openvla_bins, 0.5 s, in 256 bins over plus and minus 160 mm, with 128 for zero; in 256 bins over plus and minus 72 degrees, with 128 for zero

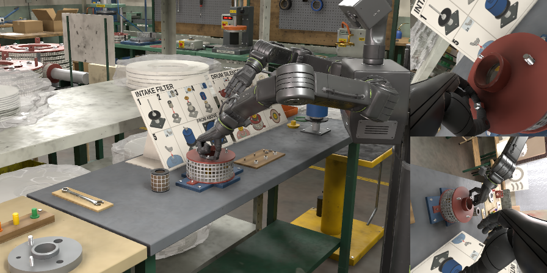R 106 -139 1849, -53 76 37, -27 27 -93, 72, tips 13 -3 104, 18 82 105, 4 81 105, -11 82 102, -23 82 89. L 9 77 1642, -9 99 11, 84 14 -53, 2, tips 15 -29 91, 15 -51 91, 5 -36 55, -8 -34 49, -18 -34 44. Base. Camera 614, 1 -96 -28

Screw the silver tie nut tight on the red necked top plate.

128 128 128 128 128 128 228 128 128 128 128 128 128 128 128 128 128 128 128 128 128 128 130 128 128 129 36 101 21 128 134 131 128 122 130 128 128 130 128 128 130 128 128 130 128 128 128
